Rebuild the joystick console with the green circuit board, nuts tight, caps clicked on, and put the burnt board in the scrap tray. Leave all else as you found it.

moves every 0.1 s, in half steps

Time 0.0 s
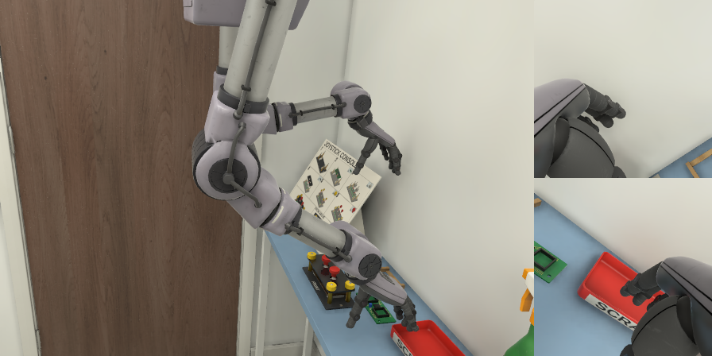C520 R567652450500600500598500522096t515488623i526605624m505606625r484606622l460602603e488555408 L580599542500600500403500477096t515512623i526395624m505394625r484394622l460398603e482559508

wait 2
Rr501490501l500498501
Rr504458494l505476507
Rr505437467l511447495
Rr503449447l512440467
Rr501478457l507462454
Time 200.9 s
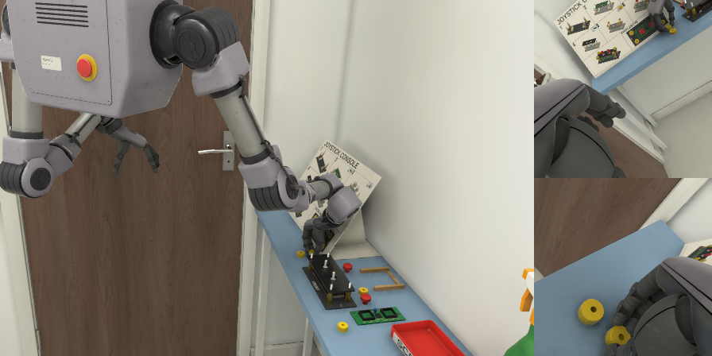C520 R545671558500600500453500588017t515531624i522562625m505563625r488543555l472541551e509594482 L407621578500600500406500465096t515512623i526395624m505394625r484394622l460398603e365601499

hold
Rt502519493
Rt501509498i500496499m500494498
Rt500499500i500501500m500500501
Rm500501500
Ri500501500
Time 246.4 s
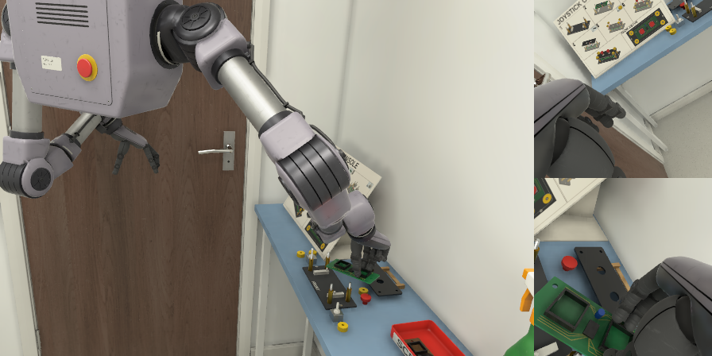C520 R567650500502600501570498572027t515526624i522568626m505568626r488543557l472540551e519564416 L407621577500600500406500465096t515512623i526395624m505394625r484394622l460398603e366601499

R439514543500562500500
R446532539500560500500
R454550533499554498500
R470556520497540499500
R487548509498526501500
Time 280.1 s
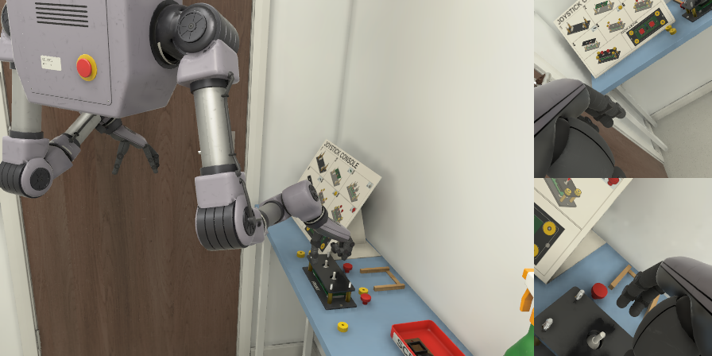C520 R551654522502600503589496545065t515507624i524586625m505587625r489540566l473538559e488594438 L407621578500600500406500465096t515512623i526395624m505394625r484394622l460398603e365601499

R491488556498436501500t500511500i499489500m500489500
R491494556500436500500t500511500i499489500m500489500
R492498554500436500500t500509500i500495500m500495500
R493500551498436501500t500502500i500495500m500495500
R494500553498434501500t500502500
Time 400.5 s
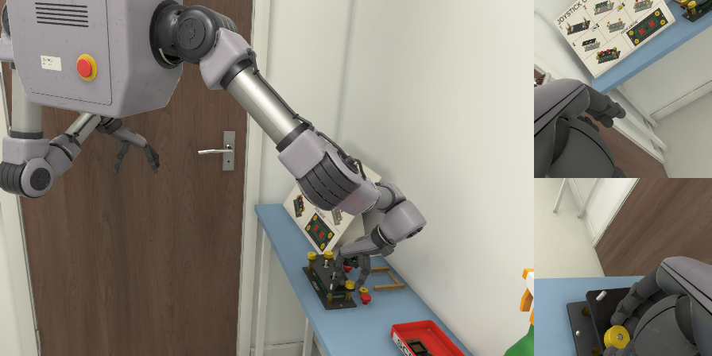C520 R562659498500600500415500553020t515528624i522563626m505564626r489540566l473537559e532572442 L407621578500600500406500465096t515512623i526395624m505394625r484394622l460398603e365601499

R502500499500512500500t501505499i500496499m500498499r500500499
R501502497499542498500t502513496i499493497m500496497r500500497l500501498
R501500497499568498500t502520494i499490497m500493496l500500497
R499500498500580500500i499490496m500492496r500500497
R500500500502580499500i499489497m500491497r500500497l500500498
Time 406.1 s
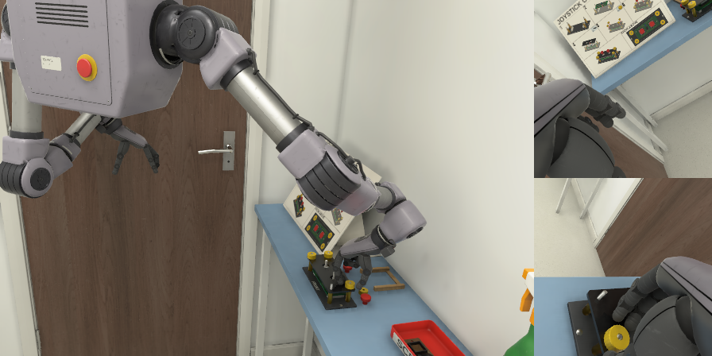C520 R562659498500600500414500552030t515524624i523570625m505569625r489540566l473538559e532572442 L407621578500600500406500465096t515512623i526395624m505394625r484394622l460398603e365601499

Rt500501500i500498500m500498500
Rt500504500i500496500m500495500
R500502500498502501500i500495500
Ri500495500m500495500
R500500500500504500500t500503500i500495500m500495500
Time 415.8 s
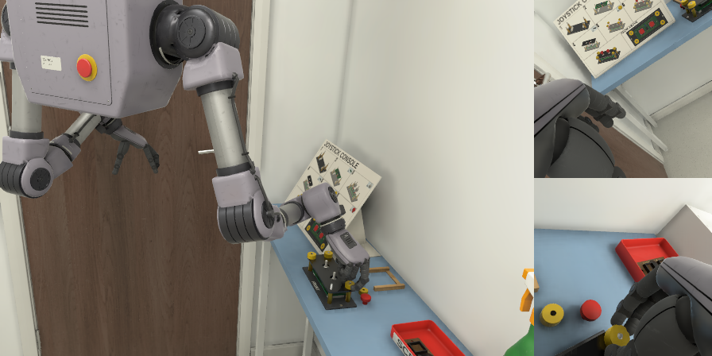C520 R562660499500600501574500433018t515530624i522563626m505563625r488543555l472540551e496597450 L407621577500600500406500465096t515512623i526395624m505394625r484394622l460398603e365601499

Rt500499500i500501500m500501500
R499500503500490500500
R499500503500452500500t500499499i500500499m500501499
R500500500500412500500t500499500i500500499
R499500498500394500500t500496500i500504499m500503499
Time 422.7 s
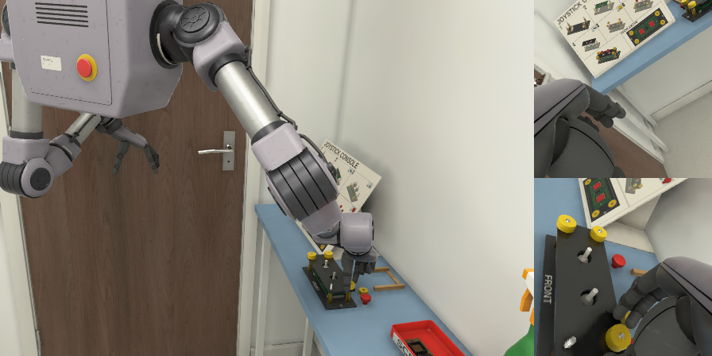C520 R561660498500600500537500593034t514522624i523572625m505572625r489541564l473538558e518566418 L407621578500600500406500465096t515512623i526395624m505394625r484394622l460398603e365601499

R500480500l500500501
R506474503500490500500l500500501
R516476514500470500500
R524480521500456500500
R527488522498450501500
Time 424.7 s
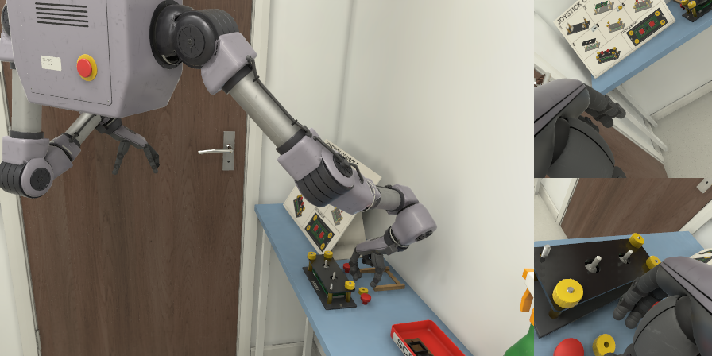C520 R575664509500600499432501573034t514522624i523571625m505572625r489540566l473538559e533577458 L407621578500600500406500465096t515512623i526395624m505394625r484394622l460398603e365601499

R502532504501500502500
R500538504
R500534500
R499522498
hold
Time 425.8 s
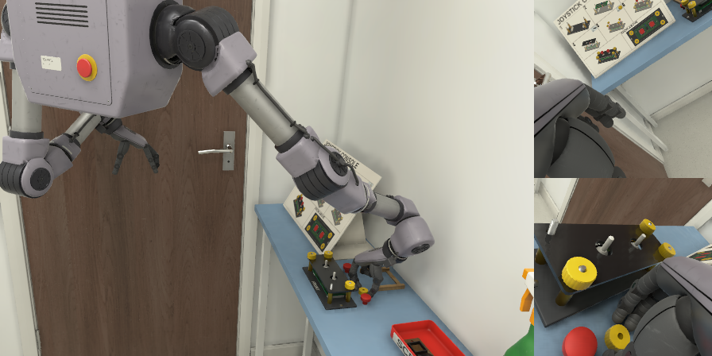C520 R575671510500600500432500573026t515526624i522567625m505567625r489540566l473538559e532579470 L407621578500600500406500465096t515512623i526395624m505394625r484394622l460398603e365601499

Rt500503500i500495500m500495500
Rt500503500i500495500m500495500
Rt500504500i499495500m500495500
Rt500501500i500499500m500499500
Rt501508498i500496498m500497498r500500499l500500499
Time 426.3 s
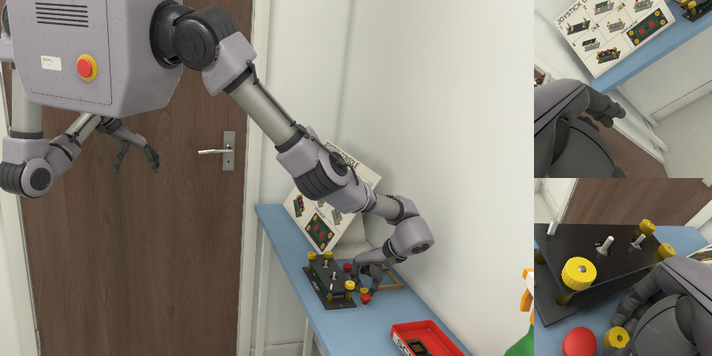C520 R575671510500600500432500573020t515528625i522562626m505563626r489540566l473538559e532579470 L407621578500600500406500465096t515512623i526395624m505394625r484394622l460398603e365601499

Rt501515495i499493497m500494497r500500497l500500497
Rt502519494i499491497m500492496
Rr500500497
R500496500i499490497m500491497r500500497l500500498
R500488500l500500498
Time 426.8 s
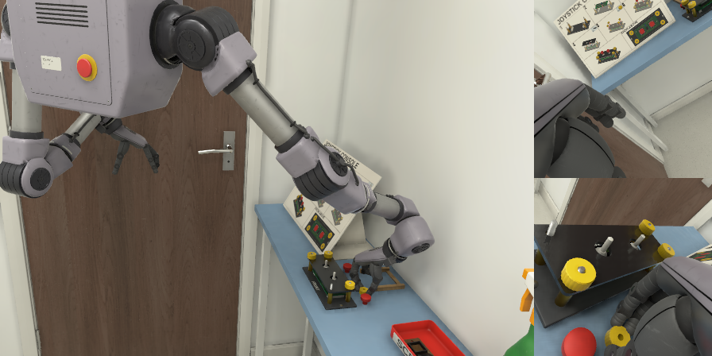C520 R575671510500600500432500573017t515530624i522561625m505562625r489541562l473538556e532579469 L407621578500600500406500465096t515512623i526395624m505394625r484394622l460398603e365601499

R499468498500494500500r500500497l500500498
R495438496500486500500l500501498
R476422483502472499500r500501497l500501498
R447418467502458499500
R424432454501454502500r500501498l500501498
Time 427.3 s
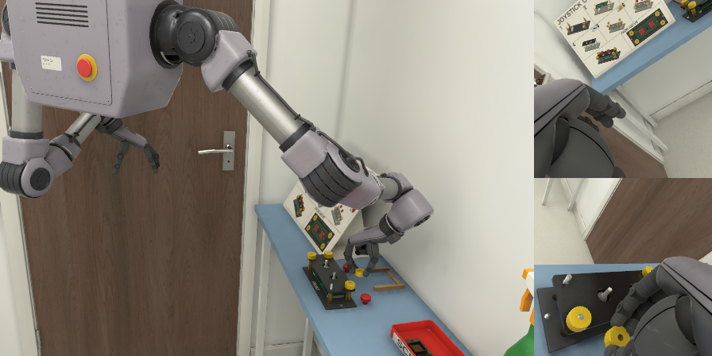C520 R567653505501600500416501554017t515530624i522561625m505562625r488541558l473539553e534573449 L407621577500600500406500465096t515512623i526395624m505394625r484394622l460398603e365601499

R416454451499458503500
R422470455499464503500r500501498
R438484462499476503500
R459496474501486502500
R481506490
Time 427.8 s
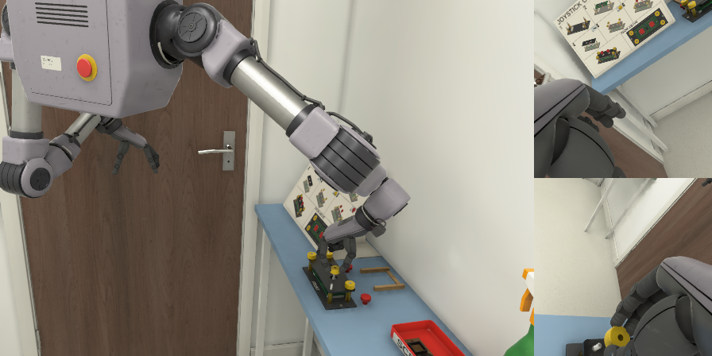C520 R550648495501600500405501532017t515530624i522561625m505562625r488543556l472540551e536559432 L407621577500600500406500465096t515512623i526395624m505394625r484394622l460398603e365601499

hold
R501504502
hold
hold
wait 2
R500502500
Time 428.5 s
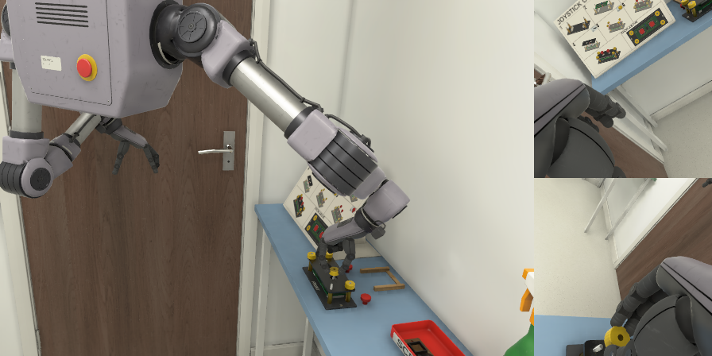C520 R550649495500600500405500532017t515530624i522561625m505562625r488543556l472540551e536561433 L407621578500600500406500465096t515512623i526395624m505394625r484394622l460398603e365601499

R499506498
R499510498
R500510500
R498510501
R498510501
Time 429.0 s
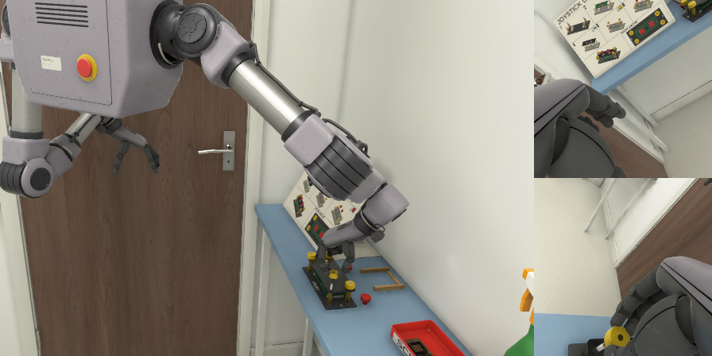C520 R550651495500600500405500532017t515530624i522561625m505562625r488543556l472540551e534563433 L407621578500600500406500465096t515512623i526395624m505394625r484394622l460398603e365601499

R500510500
R500510500
R500510500
R500510500
R500510500
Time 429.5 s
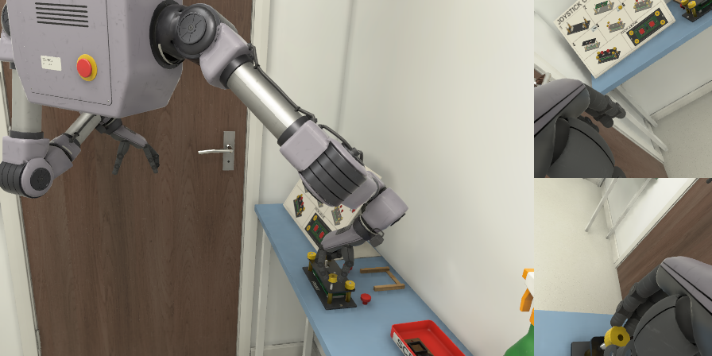C520 R550654495500600500405500532017t515530624i522561625m505562625r488543556l472540551e532567434 L407621578500600500406500465096t515512623i526395624m505394625r484394622l460398603e365601499

R499510498
R499510498
R500510500
R501508502
R500508500
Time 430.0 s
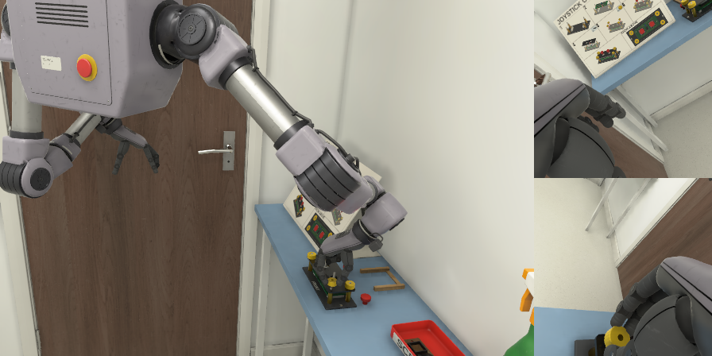C520 R550656495500600500405500532017t515530624i522561625m505562625r488543556l472540551e530569436 L407621578500600500406500465096t515512623i526395624m505394625r484394622l460398603e365601499

R500508500
R500508500
R500508500
R500510500
R500508500
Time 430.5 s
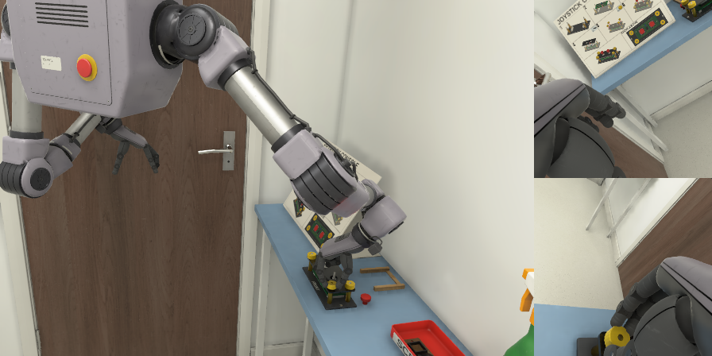C520 R550659495500600500405500532017t515530624i522561625m505562625r488543556l472540551e529572437 L407621578500600500406500465096t515512623i526395624m505394625r484394622l460398603e365601499

hold
hold
R502500499500520500500
R502498499500556500500t502519494m500491496l500501499
R501498497500580500500
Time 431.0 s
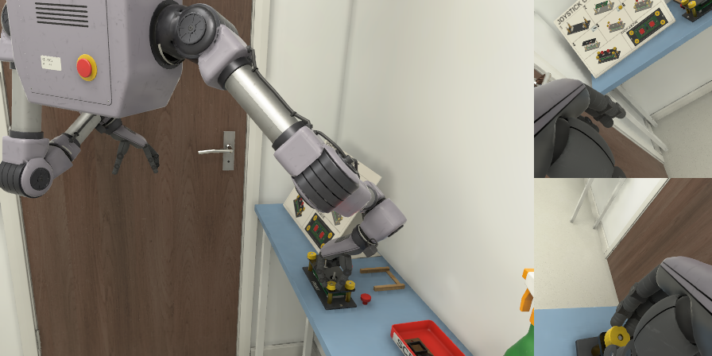C520 R550659495500600500413500550017t515530624i522561625m505562625r488543556l472540551e530568433 L407621578500600500406500465096t515512623i526395624m505394625r484394622l460398603e365601499

R502498499500586500500
R502498499500588500500
R501500497500588500500
R501500497502580499500
R501500497502568499500
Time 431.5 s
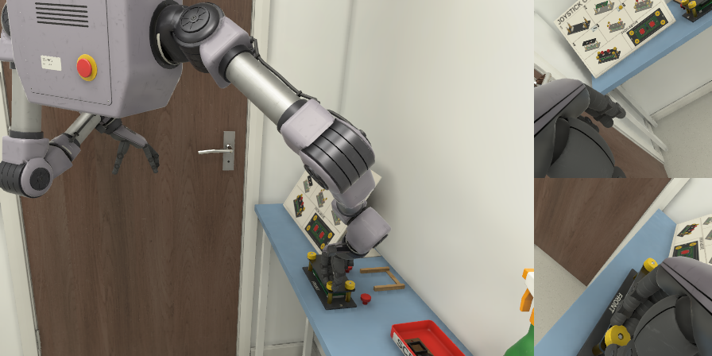C520 R550659495499600499474500597017t515531624i522562625m505563625r488543556l472540551e530555421 L407621578500600500406500465096t515512623i526395624m505394625r484394622l460398603e365601499

R499500498502562499500
R499500498501558497500
R499500498501558497500
R499500498502562499500
R500500500500566500500
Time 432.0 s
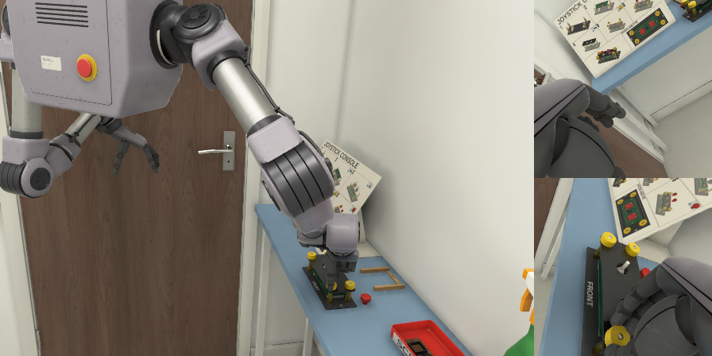C520 R550659496499600500530500595017t515531624i522562625m505563625r488543556l472540551e514564412 L407621578500600500406500465096t515512623i526395624m505394625r484394622l460398603e365601499

R500500500499574498500
R500500500499588498500
R500500500501600497500
R500500500501606497500
R500500500499608498500
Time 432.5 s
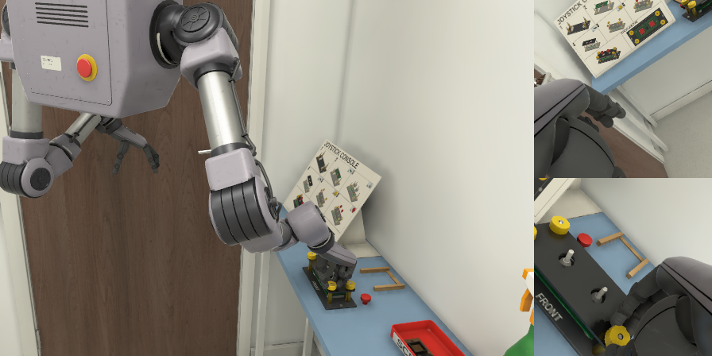C520 R550659496500600501591500541017t515531624i522562625m505563625r488543556l472540551e493580417 L407621578500600500406500465096t515512623i526395624m505394625r484394622l460398603e365601499

R500500500500610500500
R500500500500610500500
R500500500497608499500t503517494i499489496m500489495
R498498501497580499500
R498498501498536501500
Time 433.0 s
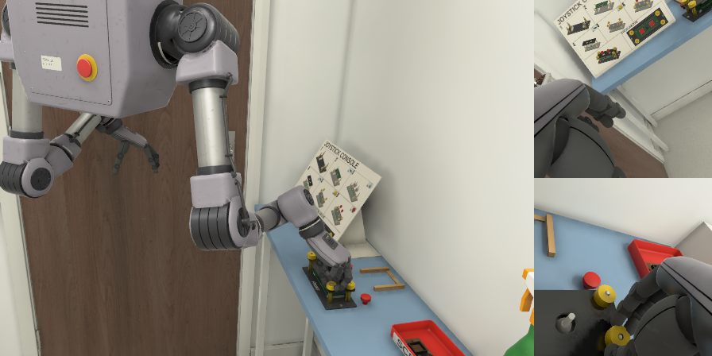C520 R550659496501600501587500450017t515531624i522562625m505562625r488543556l472540551e484596440 L407621578500600500406500465096t515512623i526395624m505394625r484394622l460398603e366601499

R498500501498510501500
hold
Rt502517495m500490496
Rt501508498i500495499m500495498
R498498501501498502500t500499500i500499500m500499500
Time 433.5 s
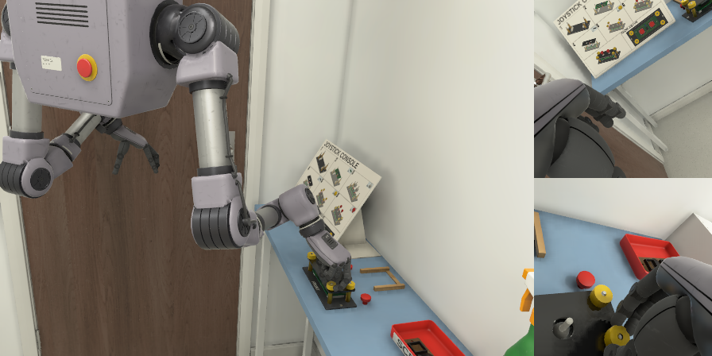C520 R550659496501600500585499447018t515530624i522562626m505563625r488543556l472540551e484596442 L407621578500600500406500465096t515512623i526395624m505394625r484394622l460398603e365601499

R498498501501496502500i500501500m500501500
R498500501500496500500t500499500
R498500501500470500500i500501500m500501500
R497500499500426500500t500499500i500501500
R499500498500400500500t500496500i500505499m500504499r500500501l500500501
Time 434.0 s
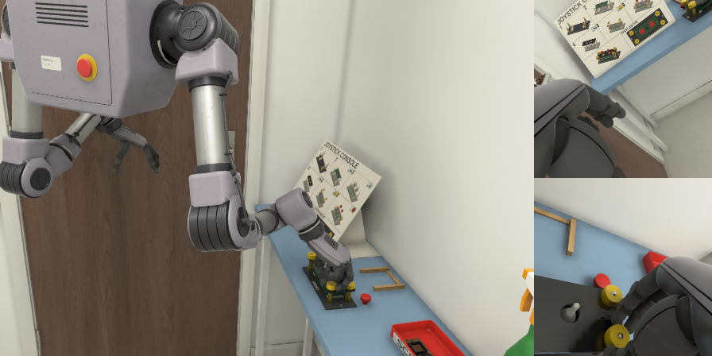C520 R550659496500600500598500481022t515528624i522566626m505565626r488543556l472540551e484593434 L407621577500600500406500465096t515512623i526395624m505394625r484394622l460398603e365601499

R499500498500392500500t500496500i501506499m500505499r500499505l500499504
R499498498503388501500i500504500m500504500r500497506l501497505
R499498498503392501500r500498507l501498506
R499498498503398501500i500499500r500499505
R499500498501404502500i500499500r500500504l500500503
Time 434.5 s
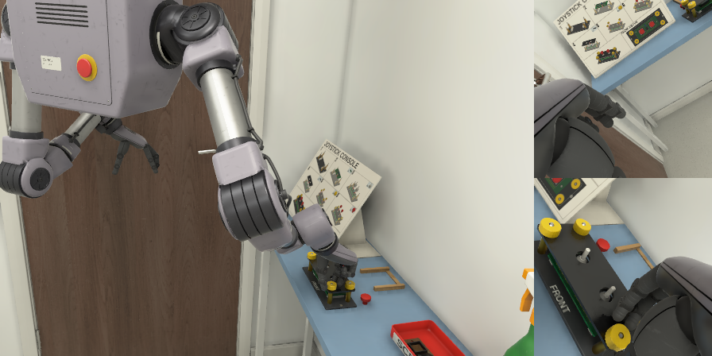C520 R549659496500600499568500573030t515525624i523570625m505570625r489540564l473538558e499575414 L407621578500600500406500465096t515512623i526395624m505394625r484394622l460398603e365601499

R501498497501412502500l500500502
R502498499503426501500
R503498501501434502500
R502500499501440502500
R502500499500442500500
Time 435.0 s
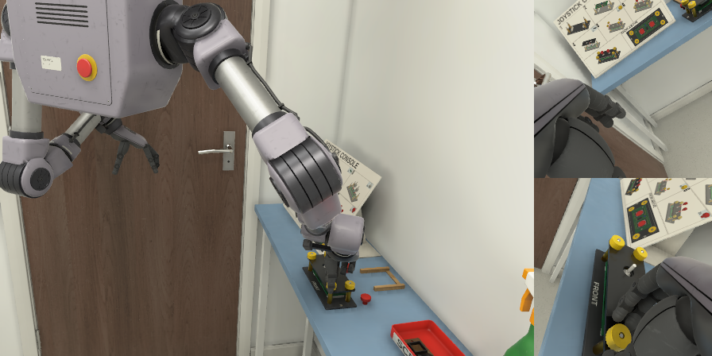C520 R549659495500600501510499600030t515525624i522569625m505570625r489540566l473538559e518561414 L407621578500600500406500465096t515512623i526395624m505394625r484394622l460398603e365601499

R502498499498442501500
R503498501498440501500
R503498501499432503500
R500498500499424503500
R499496503499414503500
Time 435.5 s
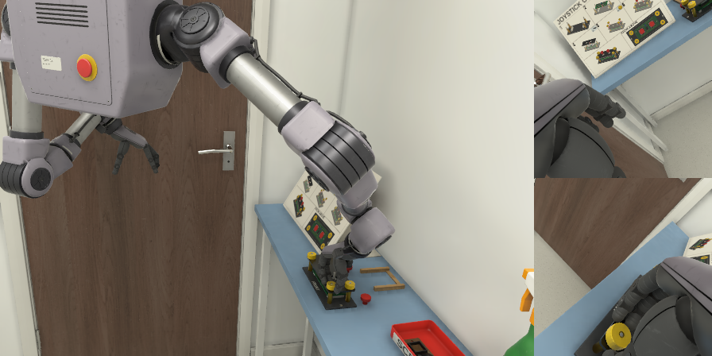C520 R550659495501600500449500586030t515525624i522569625m505570625r489540566l473538559e532556423 L407621578500600500406500465096t515512623i526395624m505394625r484394622l460398603e365601499

R501498502499402503500
R501498502499414503500
R501498502499456503500
hold
R501500497498498501500
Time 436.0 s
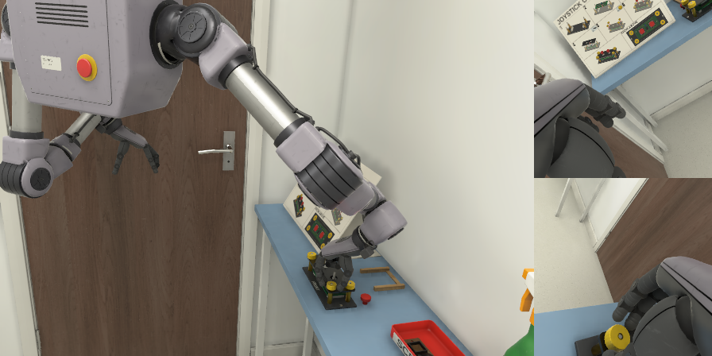C520 R550659495500600501415499552030t515525624i522569625m505570625r489540566l473538559e530567432 L407621578500600500406500465096t515512623i526395624m505394625r484394622l460398603e365601499

hold
hold
Rt500502501i500497500m500497500
R500500500497502499500t500503501i500495500m500495500
Rt500504500i499495500m500495500
R498500501500502500500t500506500i499494500m500495500
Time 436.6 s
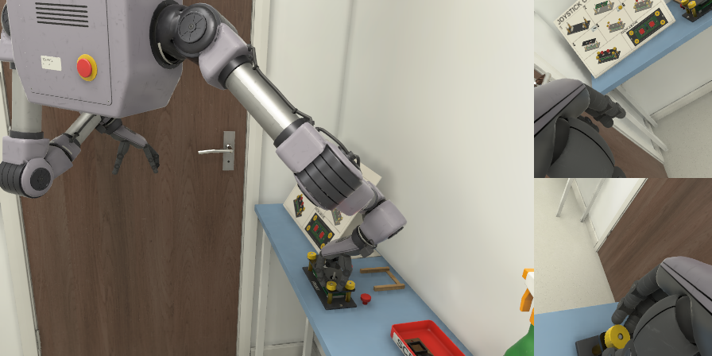C520 R550659495500600499415500553023t515527625i522565625m505565625r489540566l473538559e530567433 L407621578500600500406500465096t515512623i526395624m505394625r484394622l460398603e365601499

Rt500505500i499494500m500495500
R500500500500502500500t500499500i499494500m500494500
R500500500500520500500t500506498i500496499m500497499
R502500499500552500500t501515495i500494497m500495496r500500497l500500498
R502500499500576500500t502523492i499492496m500492495
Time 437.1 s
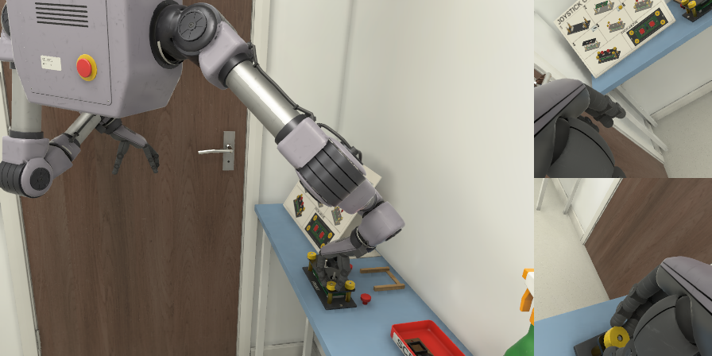C520 R550659495500600499427500568018t515529624i522562626m505563626r489540565l473538559e531563429 L407621578500600500406500465096t515512623i526395624m505394625r484394622l460398603e365601499

R500500500500584500500i499491497r500500497l500500497
R500500500499584498500t503519494i499489497m500490496r500500497
R500500500501576497500l500500498
R500500500502568499500i499488496r500500497l500500498
R500500500502562499500r500501497l500500498
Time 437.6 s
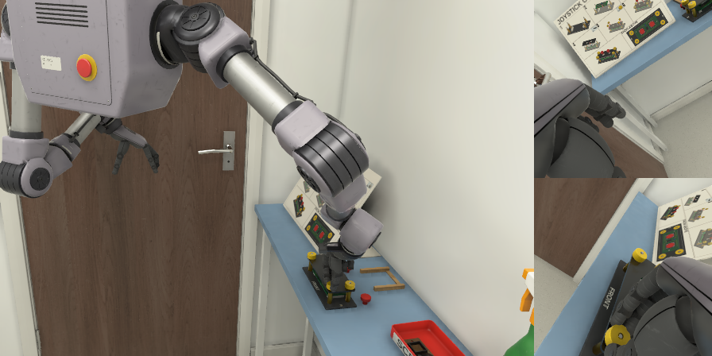C520 R550659495499600499491501600017t515531624i522562626m505563625r489540560l473538555e527556418 L407621578500600500406500465096t515512623i526395624m505394625r484394622l460398603e365601499

R498500501502560499500
R498498501502560499500r500501498l500501498
R498500501501564497500
R498500501501572497500r500501498l500501498
R498500501501580497500
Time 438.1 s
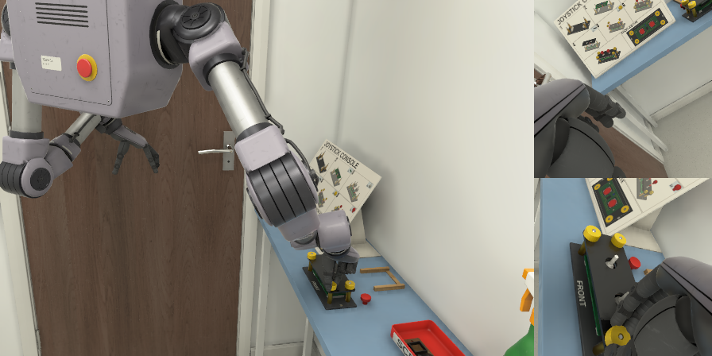C520 R549659496499600500549501587017t515531624i522562625m505563625r488542557l473539552e508568412 L407621578500600500406500465096t515512623i526395624m505394625r484394622l460398603e365601499

R498500501499590498500
R501500502500600500500r500501499l500501499
R501500502501604497500
R501500502499606498500
R501500502499608498500
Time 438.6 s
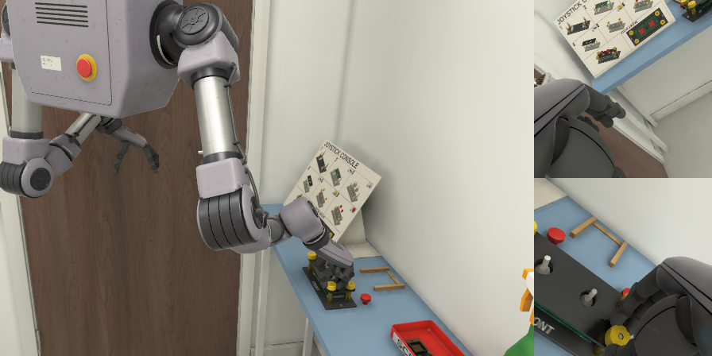C520 R550659496499600501599501514017t515531624i522562625m505563625r488543555l472540551e489586423 L407621578500600500406500465096t515512623i526395624m505394625r484394622l460398603e366601499

R500500500499608498500
R498500501497608499500
R499500503498598501500
R499498503498562501500
hold
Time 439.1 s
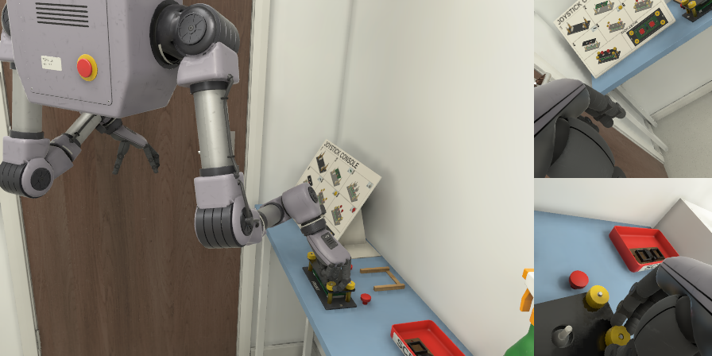C520 R550659496500600501575500434017t515531624i522562625m505563625r488543555l472540551e486597445 L407621578500600500406500465096t515512623i526395624m505394625r484394622l460398603e366601499

R498500501
hold
Rt502514496i499492497m500493497
Rt501505499i500497499m500497499
R498500501500498500500t500499500i500501500m500501500
hold
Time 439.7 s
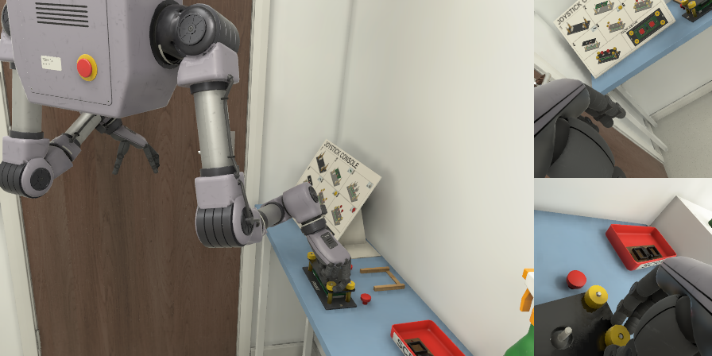C520 R550659496500600500575500434020t515529624i522564626m505564625r488543555l472540551e486598445 L407621578500600500406500465096t515512623i526395624m505394625r484394622l460398603e365601499

R498500501500490500500t500499500
R498500501500450500500t500499500i500501500m500501500
R497500499500408500500t500497500i500502500m500503500
R496500497500388500500t500495500i501506499m500505499r500499503l500499502
R499500498503384501500t500496500i501506499r500497506l501498505
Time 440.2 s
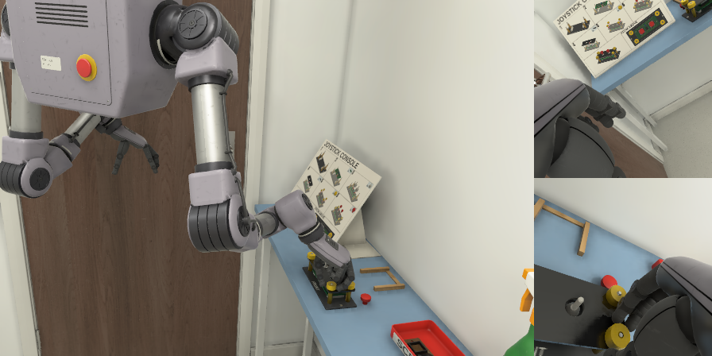C520 R550659496500600500600500496028t515526624i522568625m505569625r488542557l472539552e485592431 L407621578500600500406500465096t515512623i526395624m505394625r484394622l460398603e365601499

R500498500503382501500i500504500m500502500r500497507l501498506
R499498498503386501500i500500501r500499506l500499505
R499498498503390501500i500499500r500500505l500500504
R501498497503398501500
R501498497503410501500
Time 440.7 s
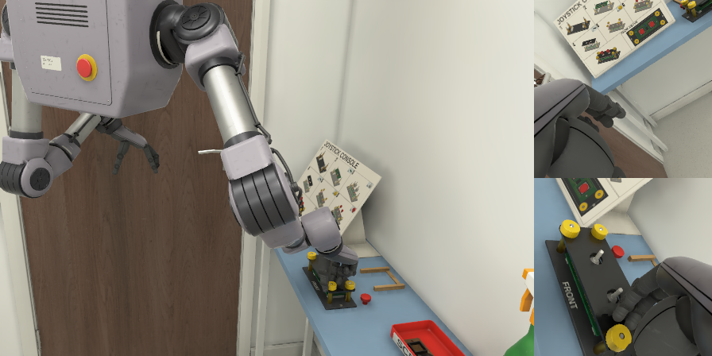C520 R549659496500600500555500583030t515524624i523570625m505570625r489540565l473538559e503571413 L407621577500600500406500465096t515512623i526395624m505394625r484394622l460398603e365601499

R502498499501426502500
R502500499500436500500
R502500499500438500500
R501500497499440503500
R502498499499442503500
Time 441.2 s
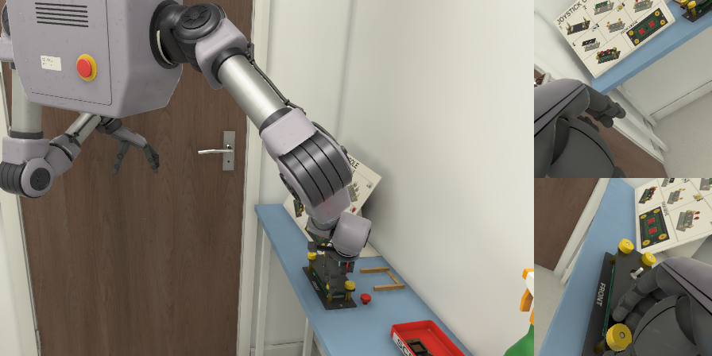C520 R549659495500600500499500600030t515524624i523570625m505570625r489540566l473538559e522559415 L407621578500600500406500465096t515512623i526395624m505394625r484394622l460398603e365601499

R503498501498438501500
R501498502498432501500
R501498502499428503500
R500498500500418504500
R501498502499400503500
